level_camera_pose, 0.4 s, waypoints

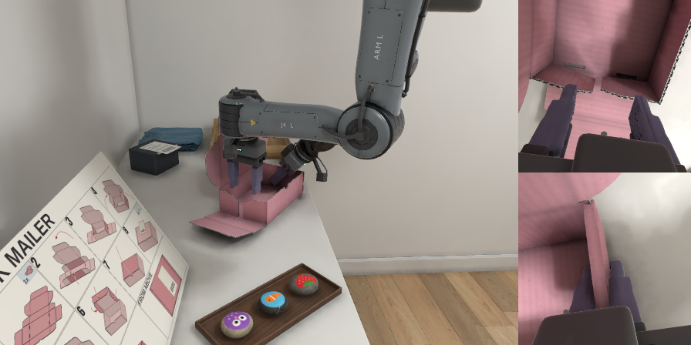R 56 505 1137, -57 76 32, 50 0 87, 13. L -32 435 937, 1 100 9, 87 4 -48, 54. Base. Camera 535, 0 39 92, 100 -1 0
R514626534443576532550500587013 L492609484501600509587504452054 B500500500

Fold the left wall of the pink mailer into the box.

R514627535441573534550500587006 L487607475493598520597512477056
